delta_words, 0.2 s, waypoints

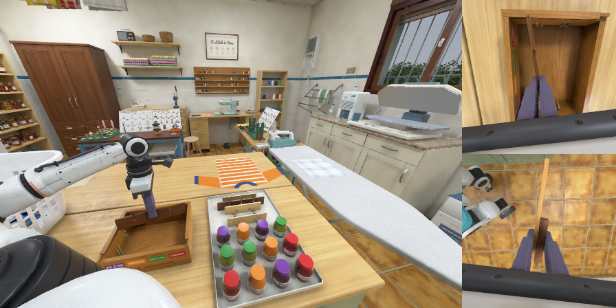R 402 244 -119, 0 100 0, 100 0 2, 19. L -279 419 411, 0 100 -1, 36 0 -93, 4. Base. Head 46 25. Camera 541, 0 42 91, 100 0 0

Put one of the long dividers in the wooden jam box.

R right 0 close 19 L down 19 cw 6 close 4 B500500500 E499500
